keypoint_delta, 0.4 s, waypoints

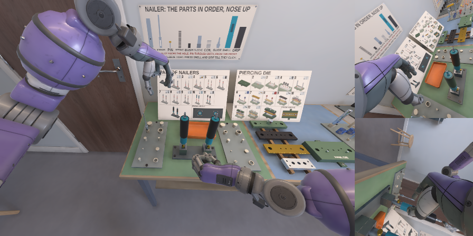R 82 387 223, -26 34 90, -96 0 -28, 12, tips 15 28 123, 15 66 124, 6 44 74, -10 40 66. L -59 188 364, 2 100 1, -68 2 -73, 56, tips 15 -11 124, 24 -82 126, 6 -82 125, -10 -41 66. Base. Head 10 42. Camera 1296, 0 67 74, 100 0 0

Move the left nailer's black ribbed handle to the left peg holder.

R409536540579499498558500518t500493501i499507501m500500501r501500501 L559523464485502527521499475t500500500i500500500m500500500r500500500 B500500500
